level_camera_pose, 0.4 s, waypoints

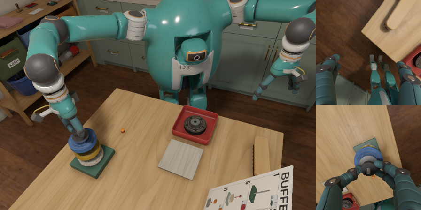R -295 506 415, 0 100 0, -70 0 71, 26, tips 0 -22 145, 12 21 146, -12 21 146. L 380 540 569, 0 100 0, -98 0 -22, 126, tips 0 75 145, 12 -74 147, -12 -74 147. Base. Camera 690, -6 71 71, 100 8 0
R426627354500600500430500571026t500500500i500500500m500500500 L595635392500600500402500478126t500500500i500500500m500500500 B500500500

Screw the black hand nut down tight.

R426627353500600500518500598012t500511496i500491497m500491497
